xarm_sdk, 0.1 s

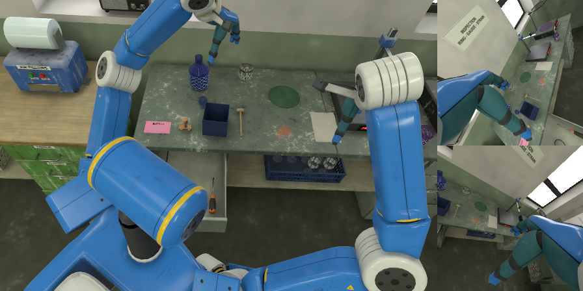R 474 -244 854, 0 0 -100, 100 0 0, 96, tips 15 -12 123, 21 106 124, 4 106 125. L 537 121 844, 0 0 -100, -100 0 0, 96, tips 15 12 123, 21 -106 124, 4 -106 125. Base. Camera -35 -233 1317, 51 31 -81, 57 -82 5
right.set_servo_cartesian([473.7, -244.4, 854.2, -179.7, -0.2, 90.0])
right.set_gripper_position(850)
right.move_thumb(15.0, -12.0, 123.1)
right.move_index(21.2, 105.6, 124.3)
right.move_middle(4.0, 106.3, 125.3)
left.set_servo_cartesian([537.1, 120.7, 843.9, 179.8, 0.3, -90.0])
left.set_gripper_position(850)
left.move_thumb(15.1, 11.9, 123.1)
left.move_index(21.2, -105.6, 124.2)
left.move_middle(4.1, -106.2, 125.3)
base.move(0.0, 0.0, 0.0)

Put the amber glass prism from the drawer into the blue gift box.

right.set_servo_cartesian([470.9, -239.7, 856.0, -179.9, 0.0, 90.0])
left.set_servo_cartesian([534.4, 125.7, 844.6, 179.9, 0.0, -90.0])
base.move(-0.2, 0.4, 0.0)
